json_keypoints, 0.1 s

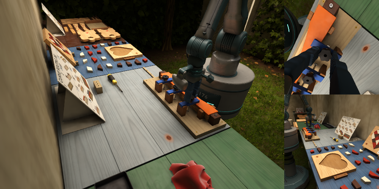R 404 -11 110, 0 0 -100, 100 -9 0, 35. Base. Camera 1054 260 597, -62 -53 -58, -66 75 3
{"arm": {"points": [404.0, -11.3, 229.9, 376.4, -8.9, 109.9, 431.2, -13.9, 109.8]}, "base": [0.0, 0.0, 0.000]}

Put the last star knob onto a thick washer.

{"arm": {"points": [397.9, -18.0, 228.8, 379.9, -5.5, 108.7, 416.6, -31.9, 109.0]}, "base": [0.1, 0.2, 0.000]}
